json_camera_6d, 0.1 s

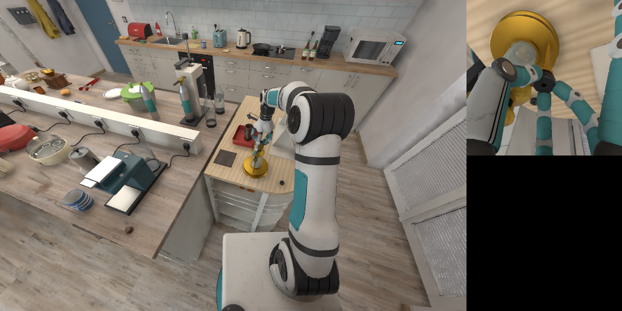R 153 -77 863, -3 70 71, 99 9 -5, 20, tips 0 -17 146, 98 -32 141, 10 15 146, -11 15 146, -102 -33 139. Base. Camera 777, 0 -65 -76
{"arm": {"position": [0.153, -0.077, 0.863], "rotation": [0.101, -0.703, 0.704, 0.994, 0.093, -0.050], "gripper": 0.020, "thumb": [0.000, -0.017, 0.146], "index": [0.098, -0.032, 0.141], "middle": [0.010, 0.015, 0.146], "ring": [-0.011, 0.015, 0.146], "little": [-0.102, -0.033, 0.139]}, "base": [0.000, 0.000, 0.000]}

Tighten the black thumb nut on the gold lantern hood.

{"arm": {"position": [0.154, -0.078, 0.862], "rotation": [0.098, -0.704, 0.703, 0.995, 0.091, -0.048], "gripper": 0.005, "thumb": [0.000, 0.014, 0.123], "index": [0.093, -0.030, 0.143], "middle": [-0.006, -0.008, 0.128], "ring": [0.007, -0.009, 0.127], "little": [-0.101, -0.033, 0.139]}, "base": [0.000, 0.000, 0.000]}
